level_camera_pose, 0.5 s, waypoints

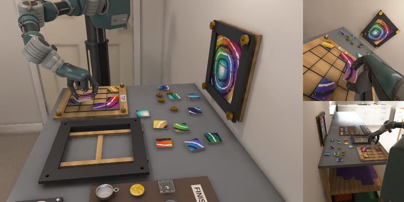R -244 383 787, 15 99 2, 98 -15 13, 43, tips 15 18 124, 23 76 125, 7 76 125, -10 43 56, -22 42 50. Base. Camera 452, 1 46 89, 100 -2 0
R439596447515599502598485513043t500500500i500500500m500500500r500500500l500500500 B500500500

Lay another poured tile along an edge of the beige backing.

R438598446515599502598485513028t501514498i500494499m500494498l500500501
